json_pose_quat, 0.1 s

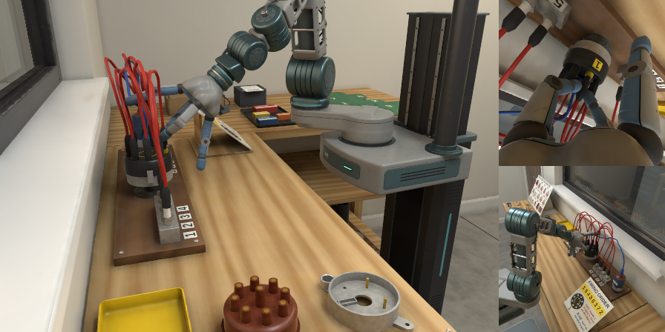R 621 41 1013, 76 1 -65, 12 98 16, 9, tips 0 -14 157, 109 0 151, 0 15 157, -102 0 153. Base. Camera 755 963 1283, -32 -88 -36, -94 34 -2
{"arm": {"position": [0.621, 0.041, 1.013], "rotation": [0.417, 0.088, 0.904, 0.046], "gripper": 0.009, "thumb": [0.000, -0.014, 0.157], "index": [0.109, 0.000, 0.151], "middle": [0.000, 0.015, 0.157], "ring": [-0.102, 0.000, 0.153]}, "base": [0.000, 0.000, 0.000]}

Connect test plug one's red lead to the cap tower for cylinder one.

{"arm": {"position": [0.622, 0.041, 1.009], "rotation": [0.413, 0.088, 0.905, 0.047], "gripper": 0.000, "thumb": [0.000, 0.004, 0.146], "index": [0.109, 0.000, 0.150], "middle": [0.000, -0.014, 0.138], "ring": [-0.099, 0.000, 0.155]}}
